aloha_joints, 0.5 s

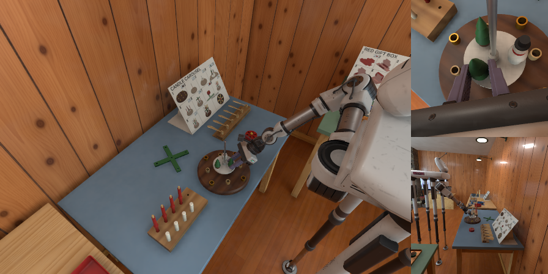R joints 89 112 -127 134 -59 5 137, 607 -87 99, 49 49 -72, 71 -70 0, 27. Torso joints 666. Base. Camera 311 548 990, 40 -57 -72, -82 -58 0
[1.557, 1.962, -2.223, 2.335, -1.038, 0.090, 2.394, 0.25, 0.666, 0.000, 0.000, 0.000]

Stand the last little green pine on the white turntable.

[1.531, 1.953, -2.264, 2.324, -1.045, 0.060, 2.385, 0.12, 0.666, 0.000, 0.000, 0.000]
